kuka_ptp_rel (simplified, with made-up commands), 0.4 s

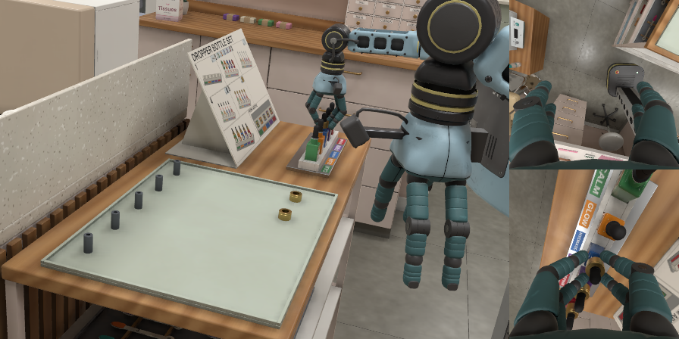R joints 96 116 -100 95 -93 86 155, 249 -630 957, 0 0 -100, 100 6 -1, 15, tips 19 -15 131, 19 16 131, -19 15 131, -19 -16 131. L joints 156 86 -128 112 -75 115 -62, 357 403 1162, 0 0 -100, 0 -100 0, 112, tips 19 66 131, 19 -66 131, -19 -66 131, -19 66 131. Torso joints 730. Base. Camera 585 973 1459, -10 -92 -38, -99 6 10

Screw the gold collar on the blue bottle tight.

R: PTP_REL {A1 -0.82, A2 0.33, A3 0.73, A4 0.42, A5 0.27, A6 -0.41, A7 -44.55}
L: PTP_REL {A1 0.04, A2 -0.04, A3 0.03, A4 -0.04, A5 0.05, A6 0.05, A7 0.00}
